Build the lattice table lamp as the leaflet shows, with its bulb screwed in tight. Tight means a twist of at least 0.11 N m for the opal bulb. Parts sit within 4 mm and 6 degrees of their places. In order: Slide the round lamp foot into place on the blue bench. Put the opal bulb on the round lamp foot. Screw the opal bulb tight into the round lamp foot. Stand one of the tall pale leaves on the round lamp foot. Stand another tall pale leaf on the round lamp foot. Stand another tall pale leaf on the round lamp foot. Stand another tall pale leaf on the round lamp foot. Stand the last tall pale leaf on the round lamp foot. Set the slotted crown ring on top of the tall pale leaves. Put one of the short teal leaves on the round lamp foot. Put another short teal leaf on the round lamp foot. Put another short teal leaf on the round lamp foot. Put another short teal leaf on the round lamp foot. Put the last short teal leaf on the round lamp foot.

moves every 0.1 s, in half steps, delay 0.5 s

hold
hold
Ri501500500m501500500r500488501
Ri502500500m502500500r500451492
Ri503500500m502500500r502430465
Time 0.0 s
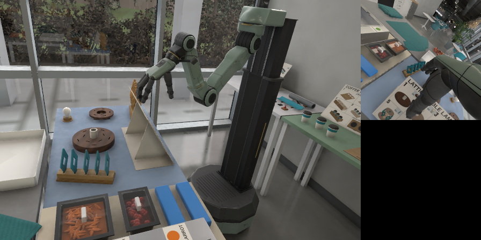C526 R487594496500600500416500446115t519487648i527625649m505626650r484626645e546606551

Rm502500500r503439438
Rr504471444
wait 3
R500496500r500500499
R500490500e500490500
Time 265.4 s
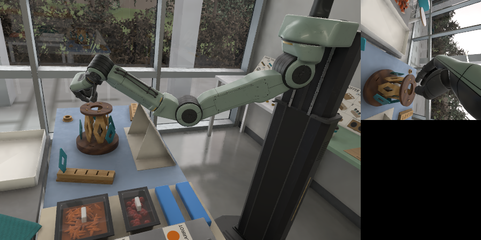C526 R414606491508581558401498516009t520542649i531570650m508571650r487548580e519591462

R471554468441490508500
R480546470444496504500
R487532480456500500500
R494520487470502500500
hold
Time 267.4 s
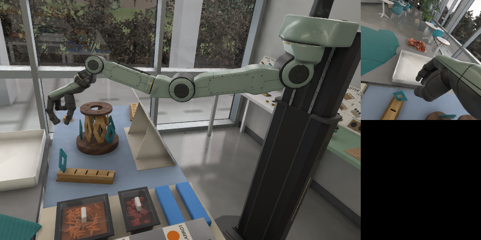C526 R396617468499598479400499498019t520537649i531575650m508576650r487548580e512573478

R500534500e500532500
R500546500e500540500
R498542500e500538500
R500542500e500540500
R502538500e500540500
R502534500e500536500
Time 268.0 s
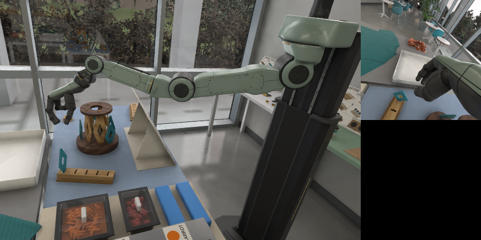C526 R396618468499598479400499498019t520537649i531575650m508576650r487548580e512574478

R500522500e498530500
Re498520500
hold
hold
hold
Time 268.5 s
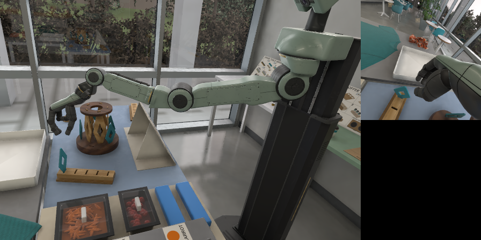C526 R396632468499598479400499498019t520537649i531575650m508576650r487548580e512587478

hold
R501516490
R502530482
R501538476
R500538474
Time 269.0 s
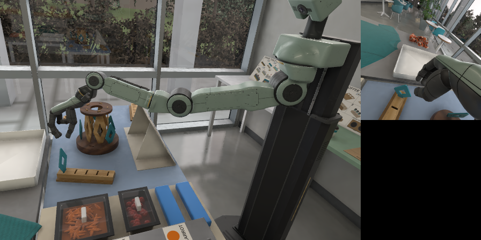C526 R396633468499598479400499498019t520537649i531575650m508576650r487548580e512589478

R503538475
R503536479
R502530482
R500524484
hold
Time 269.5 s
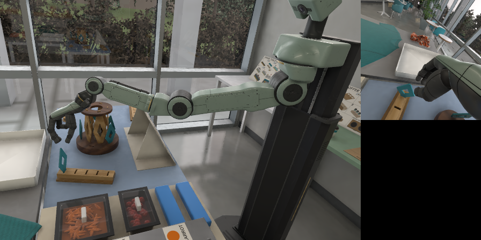C526 R396640464499598479400499498019t520537649i531575650m508576650r487548580e512592475

R500502498
hold
hold
Rt500503500i500498500m500498500
Rt500506500i500494500m500494500
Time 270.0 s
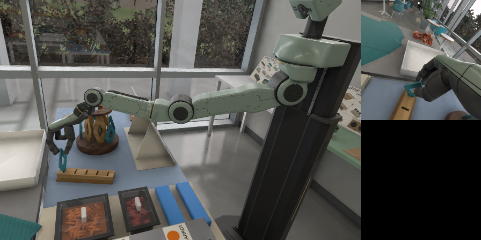C526 R397648459499598479400499498019t520537649i531575650m508576650r487548580e513594473

hold
Rt500505500i499494500m500494500
Rt500505500i499494500m500494500
Rt500505500i500494500m500494500
Rt500505500i500494500m500494500
Rt500504499i500497499m500498499
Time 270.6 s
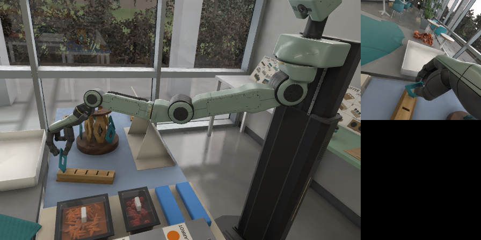C526 R396648459499598479400499498009t520542649i531570650m508571650r487548580e513594473

Rt501511496i498495498m499496497r500501497
Rt502519492i498493496m499493495r500500496
R500498500t502520492i498491496m499491495
R500482500i498490496m499490496r500500496
R500466500
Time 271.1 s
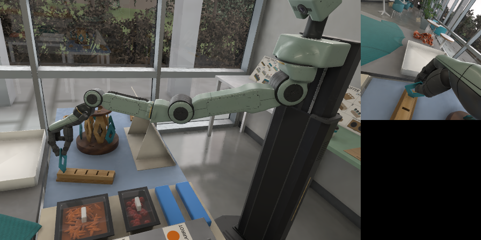C526 R396648459499598479400499498001t520545650i531565651m508565651r487548580e513594473

R500460500r500500497
R500466500r500501497
R498478500
Rm500491495r500501497
hold
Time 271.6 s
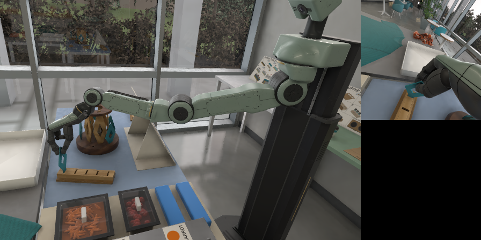C526 R396645459499598479400499498000t520547648i531565650m508565650r487549574e513594473

Rr500501497
R500498502500502500500
R493486519500506502500
R481470539501510504500r500501499
R472452564499516508500
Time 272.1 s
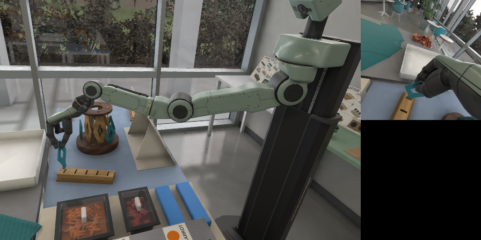C526 R396640459499598479400499498000t520547648i531565650m508565650r487550570e512593473

R471442583499520510500
R474440594499524510500
R476438594499524508500
R481442597499526508500
R487442601499526508500
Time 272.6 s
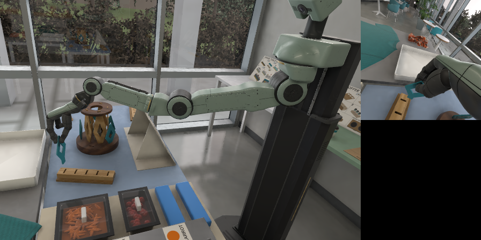C526 R392634467494598479400495506000t520547648i531565650m508565650r487551568e511589476

R494446602497526508500
R496446603497528506500
R502450605499528506500
R508452604497528506500
R517464607497528505500
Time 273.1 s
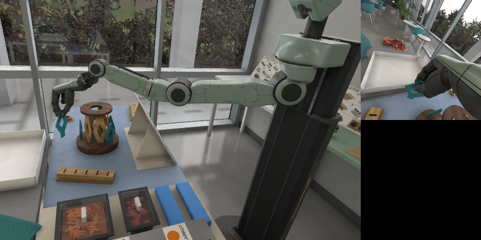C526 R386617494482596481405488529000t520547648i531565650m508565650r487551568e510579486

R521474610498528502500
R529488609498528502500
R535498608498528502500
R541512607498526500500
R544520603498524498500
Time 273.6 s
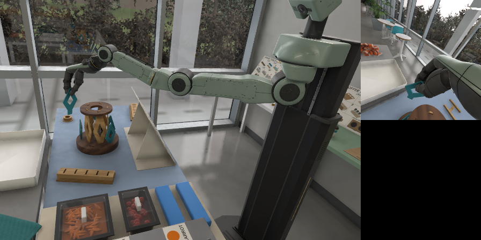C526 R386605521472594483416484552000t520547648i531565650m508565650r487551567e511574495

R550526598497524496500
R553532596497524496500
R557538591499522494500
R561542589499522494500
R564548584499522494500
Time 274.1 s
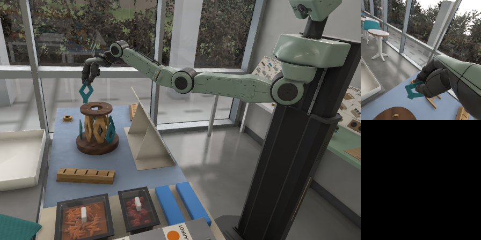C526 R396604552467594488432485572000t520547648i531565650m508565650r487551567e515575507

R565550580499520494500
R569552573497520494500
R572554571497520492500
R576554568499518492500
R577554564499518492500
